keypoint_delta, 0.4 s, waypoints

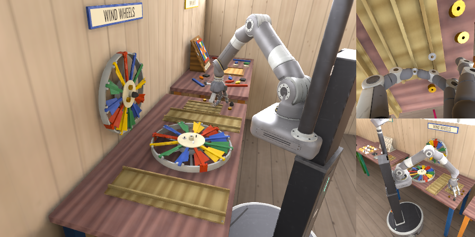R 274 689 1559, 0 100 0, 60 0 80, 9, tips 0 -19 158, 30 104 171, 0 14 160, -30 107 171. Base. Camera 1520, 1 46 89, 100 -2 0

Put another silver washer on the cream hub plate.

R484439454507500507492500495t500503499i500496503m500497498r500494503 B500500500
